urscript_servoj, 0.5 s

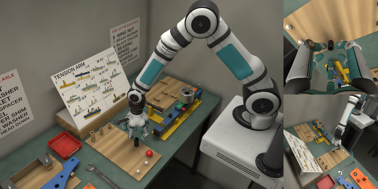R joints -23 39 115 0 26 101, 492 181 90, 0 0 -100, 21 -98 0, 46, tips 0 -31 146, 30 -10 147, 19 25 147, -19 25 147, -30 -9 146. Torso joints 834. Base. Camera -17 802 953, 49 -62 -61, -78 -63 2
servoj([-0.3949, 0.6737, 2.0054, 0.0023, 0.4611, 1.7558])
rq_move(180)
set_thumb([0.000, -0.031, 0.146])
set_index([0.030, -0.010, 0.147])
set_middle([0.019, 0.025, 0.147])
set_ring([-0.019, 0.025, 0.147])
set_little([-0.030, -0.009, 0.146])
set_torso([0.834])
set_base([0.000, 0.000, 0.0000])

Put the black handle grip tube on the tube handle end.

servoj([-0.3932, 0.7201, 1.9920, 0.0024, 0.4282, 1.7546])
rq_move(195)
set_thumb([0.000, -0.027, 0.146])
set_index([0.025, -0.008, 0.146])
set_middle([0.016, 0.021, 0.147])
set_ring([-0.016, 0.022, 0.147])
set_little([-0.025, -0.008, 0.147])
set_base([0.000, 0.000, -0.0001])
